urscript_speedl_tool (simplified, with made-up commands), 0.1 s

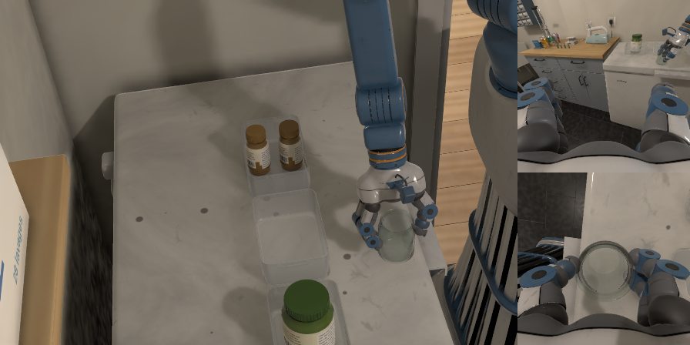R 134 1049 941, 9 92 -38, -98 1 -20, 55, tips 0 -40 116, 15 38 118, -15 38 117. L 643 911 838, -87 15 -47, -46 6 88, 115, tips 0 72 116, 15 -71 117, -15 -71 117. Camera 1101, -6 69 72, 100 8 0

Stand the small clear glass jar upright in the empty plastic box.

right: speedl(in_tool([0.000, 0.000, 0.000, 0.00, 0.00, 0.00]), a=5)
right: rq_move(174)
right: set_thumb([0.000, 0.047, -0.011])
right: set_index([0.000, -0.033, -0.011])
right: set_middle([0.000, -0.034, -0.011])
left: speedl(in_tool([0.000, 0.000, 0.000, 0.00, 0.00, 0.00]), a=5)
left: rq_move(0)
left: set_thumb([0.000, 0.000, 0.000])
left: set_index([0.000, 0.000, 0.000])
left: set_middle([0.000, 0.000, 0.000])
